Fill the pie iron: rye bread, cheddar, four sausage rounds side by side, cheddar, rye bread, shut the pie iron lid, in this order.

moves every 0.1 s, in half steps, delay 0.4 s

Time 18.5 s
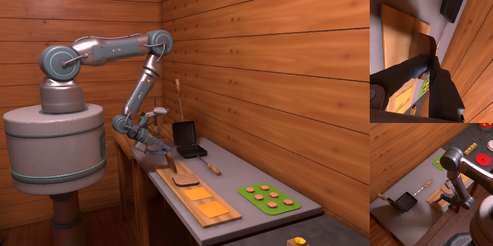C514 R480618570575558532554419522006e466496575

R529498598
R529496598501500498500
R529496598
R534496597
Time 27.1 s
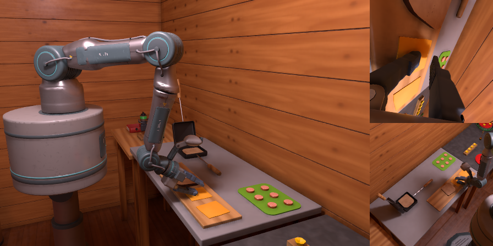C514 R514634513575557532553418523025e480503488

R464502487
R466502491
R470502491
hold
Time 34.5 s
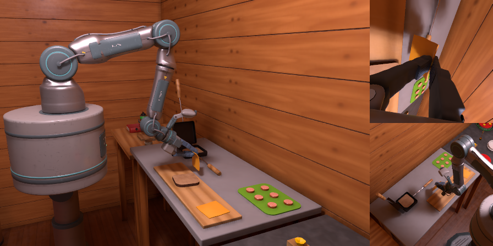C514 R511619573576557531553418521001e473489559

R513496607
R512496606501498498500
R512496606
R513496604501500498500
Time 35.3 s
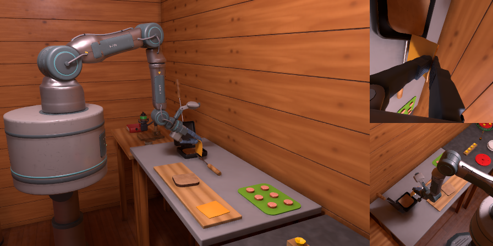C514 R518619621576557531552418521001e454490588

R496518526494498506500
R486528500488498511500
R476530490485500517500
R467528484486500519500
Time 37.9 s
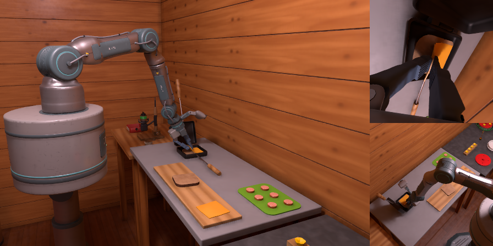C514 R506637634543588518582453534001e450494593

hold
hold
R495488497
R492470495
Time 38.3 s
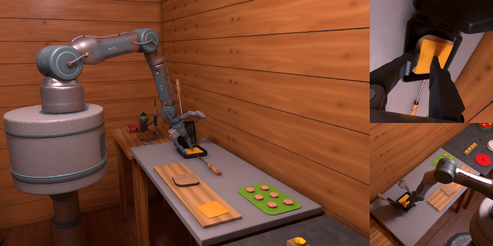C514 R506637634543588518582453534028e450494593

R496460483
R508466468498498499500
R525476445495494497500
R540484424490490494500
R547490409485486490500
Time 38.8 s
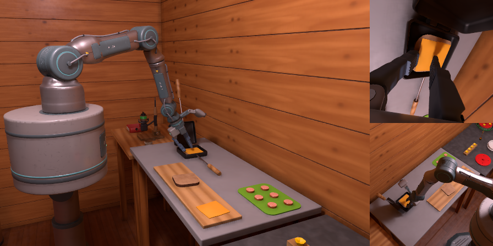C514 R505633633544588518582453534028e449489592

R548494405482482487500
R549494406479482485504
R549496406477480484500
R550496409476480485507
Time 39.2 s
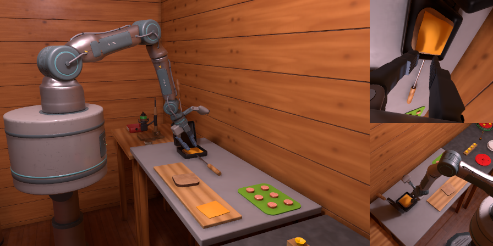C514 R513629618546588515577452543028e455485584

R546496411476480485500
R546496415476478482500
R544496419476478482500
R542496420477480484505
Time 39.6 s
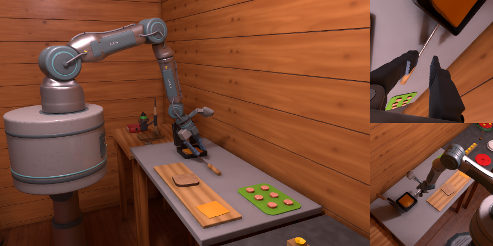C514 R524629599554584509563453562035e463485575

R542496420477480484500
R542496420477478484503
R544494421477478484500
R545494420476478482500
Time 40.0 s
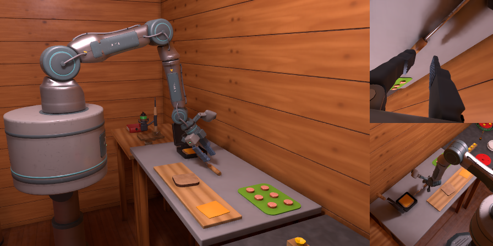C514 R534629581563578504546459579040e469487566

R545496417476480482500
R547496414476480485500
R548496412476480485500
R552498410479480485503
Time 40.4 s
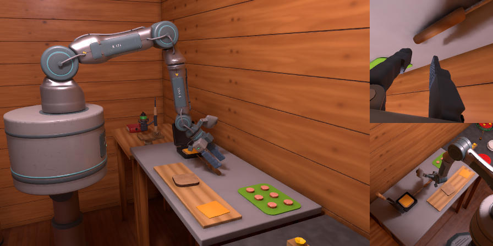C514 R544628564571570502527470591043e476491555

R549504410481482486500
R547512414482484487500
R543522423486486489500
R531530442490490494500
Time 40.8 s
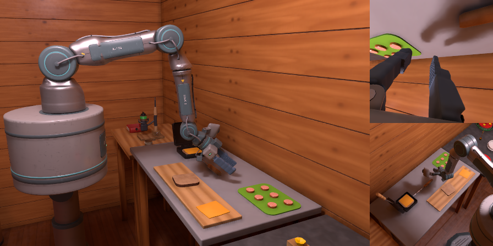C514 R555628545579562502509485598043e481496540

R517532466
R504524486
R499510497
R497500501
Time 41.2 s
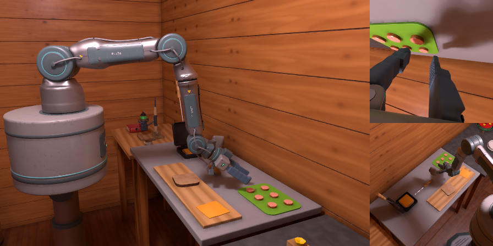C514 R564633529583556504498495600047e485505525

hold
hold
hold
hold
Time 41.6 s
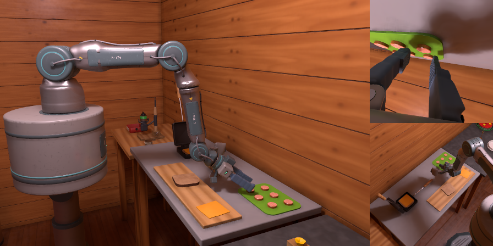C514 R565637527583556504498496600046e485509523

hold
R498496503
R499498506
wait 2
R497496501
hold
R501504498499500497500
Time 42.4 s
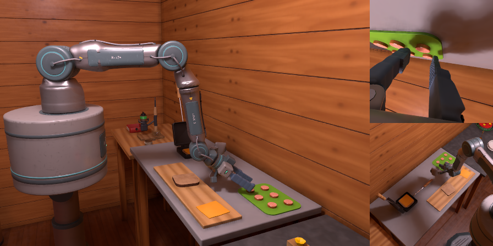C514 R565637528583556504498496600046e485509524

R508516495
R508520495
hold
R500500500
R497498501
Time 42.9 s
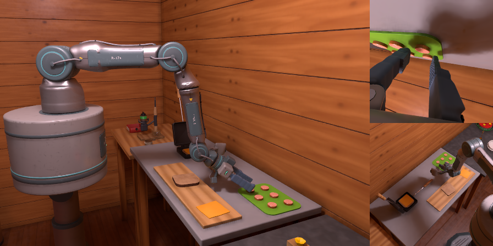C514 R566639527583555504498496600046e485512524

R497498501500500500477
hold
R497498501
hold
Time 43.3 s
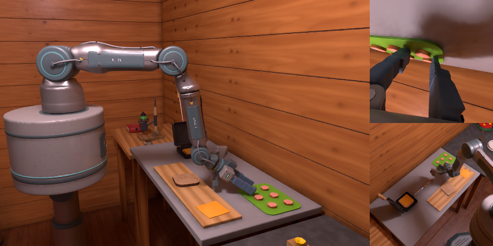C514 R567640527583555504498496600046e485514523

hold
hold
hold
hold
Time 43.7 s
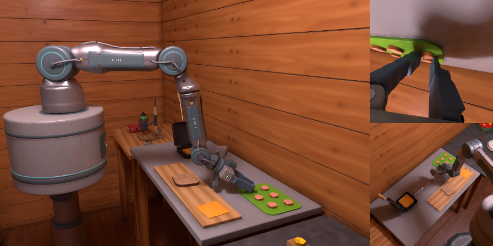C514 R567640527583555504498496600024e485514523

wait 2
R497496501
R497490501
R497484501
R499472502
R500466500
R498474499
R497488501
hold
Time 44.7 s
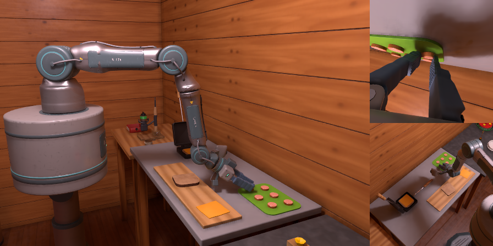C514 R566639527583555504498496600024e485511523

hold
hold
R485482524500496500500
R474468550500494500500
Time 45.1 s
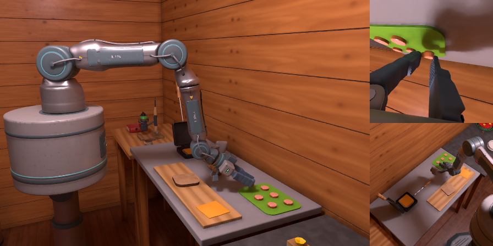C514 R566635527583555504498496600024e485508523

R462468576498488499500
R455478592498482499500
R452488600500476500500
R451492601500474500500
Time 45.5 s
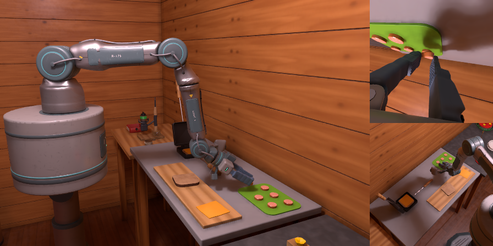C514 R564632532583555506496496600024e485504527

R449496600500472500500
R449496600501468498500
R449498600502466501500
R449498600502466501500
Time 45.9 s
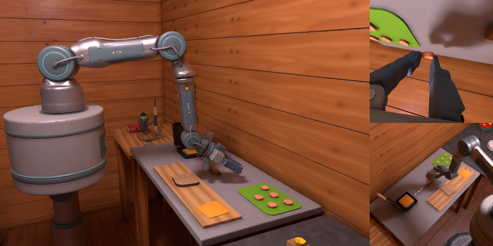C514 R554629552581555518480497598024e483500537

R449496600500464500500
R448498602500462500500
R449498600502462501500
R448498599502464501500
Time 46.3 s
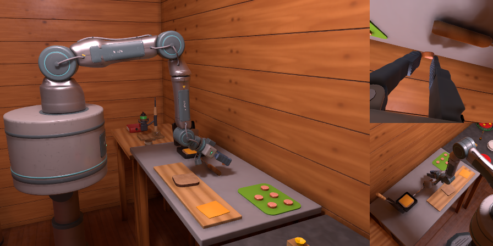C514 R544629574575555537458497590024e480499547

R448496599500464500500
R448496599500464500500
R447498597502466501500
R447498597502468501500
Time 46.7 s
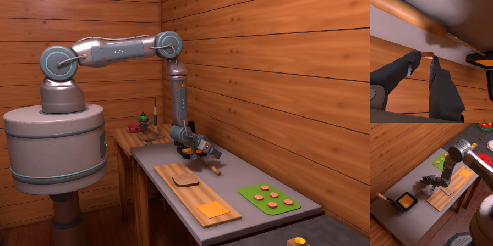C514 R533629596562556556435497576024e477500555

R447500597500470500500
R448504595500472500500
R449510593500476500500
R453518586500480500500
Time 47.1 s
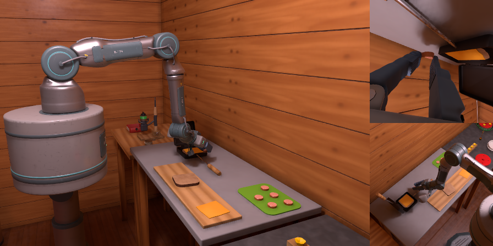C514 R522629618546556569418496557024e473500565

R463528567502486501500
R475534541502492501500
R487524518
R495508504500498500517
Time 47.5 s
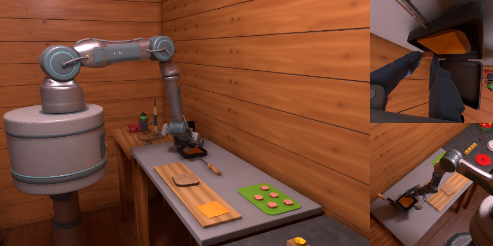C514 R512632639533556576409497542024e468504575

R499500497
hold
hold
R497498498500500500505
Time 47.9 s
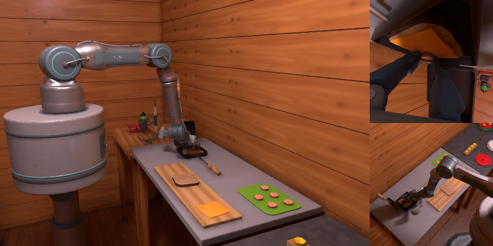C514 R508637645530556577408497538026e466510579

R493498500
R490494501
R490484501
R493474500
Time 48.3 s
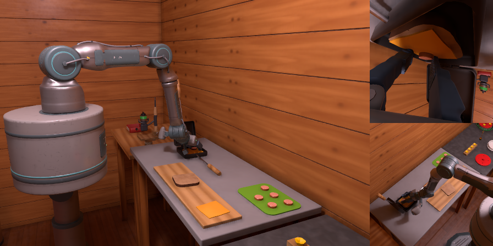C514 R508638645530556577408497538045e466511579

R497470501
R498474499
hold
R499492497
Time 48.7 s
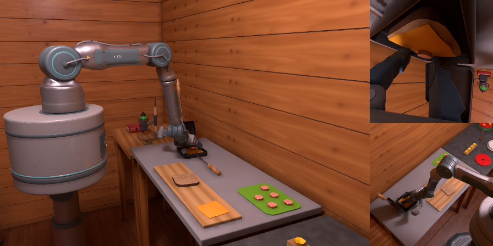C514 R507635646530556577408497538045e465508579

hold
hold
hold
hold
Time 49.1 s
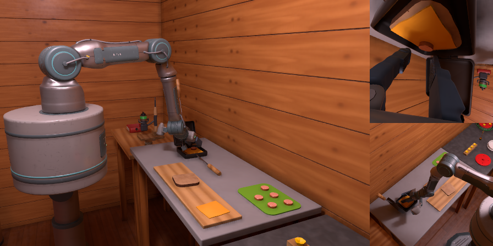C514 R507632646530556577408497538045e465505579

hold
R499496494
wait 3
R513486475500502500500
R529476450500506500500
R545476427503512499500
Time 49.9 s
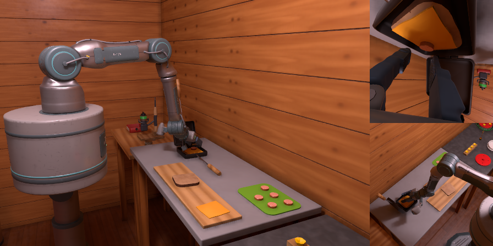C514 R507632645530556577408496538045e465505579

R553482418501516498500
R558490411500520500500
R559492409500524500500
R557496408500526500500
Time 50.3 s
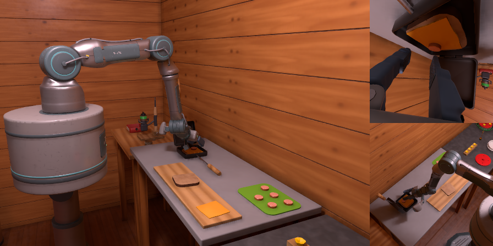C514 R513629636533556576409496542045e469502573

R559496409500528500500
R559496409501530498500
R560496408501532498500
R558496407498534499500
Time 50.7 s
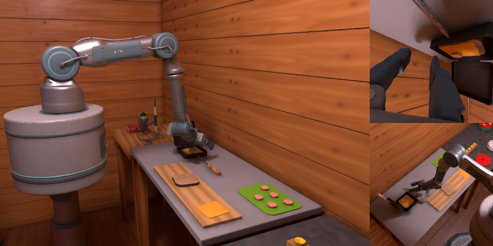C514 R525628617545556570418496557045e475500562

R560496408498534499500
R559496409500534500500
R558498407500534500500
R558496407500534500500
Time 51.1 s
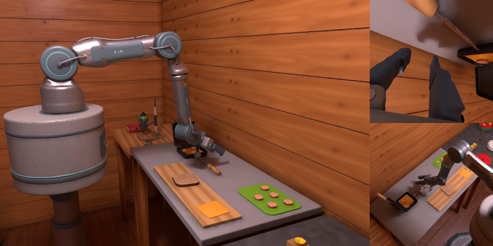C514 R539628597560555558433496574045e478499553

R558496407499534497500
R557496408499532497500
R555498407500532500500
R557498408500530500500
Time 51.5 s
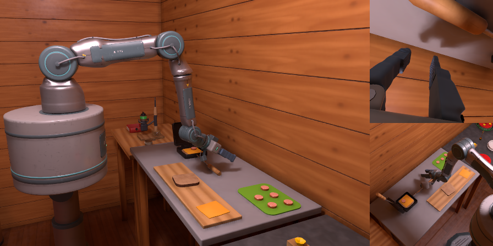C514 R552627577572555541453496588045e481500545

R554500409498528499500
R554504409498526499500
R555506412500524500500
R551516418500520500500
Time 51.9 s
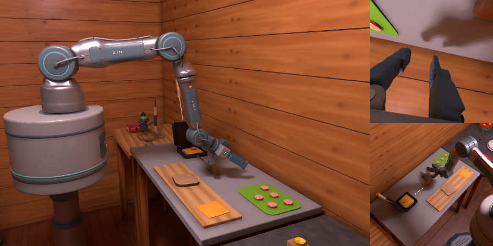C514 R564627557580555524474496597045e483502537

R542526429500516500500
R527532453
R512530477498504499500
R501520491
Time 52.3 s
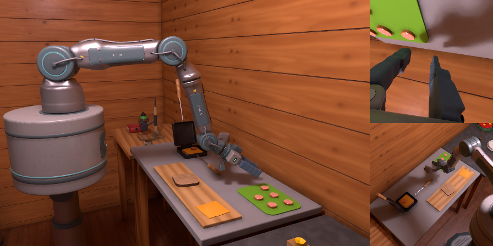C514 R577630538583555510491496600045e485507529

hold
hold
hold
hold
